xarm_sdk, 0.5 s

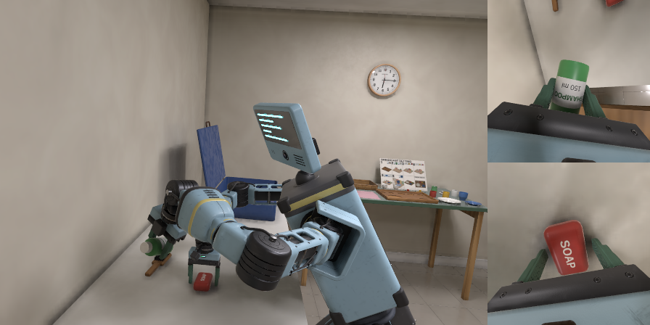R 464 72 19, 0 0 -100, 100 8 0, 85. L 540 331 243, 41 -21 -89, -83 32 -46, 49. Base. Camera 164 1235 662, 15 -98 -16, -98 -16 6
right.set_servo_cartesian([463.9, 72.3, 19.2, -179.9, 0.1, 94.5])
right.set_gripper_position(659)
left.set_servo_cartesian([540.1, 330.9, 243.5, -152.7, -2.4, -112.5])
left.set_gripper_position(378)
base.move(0.0, 0.0, 0.0)

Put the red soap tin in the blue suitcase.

right.set_servo_cartesian([463.8, 72.2, 19.7, -180.3, -0.2, 94.9])
right.set_gripper_position(581)
left.set_servo_cartesian([539.9, 330.9, 244.3, -152.7, -2.4, -112.5])
left.set_gripper_position(341)
base.move(0.0, -0.1, 0.0)
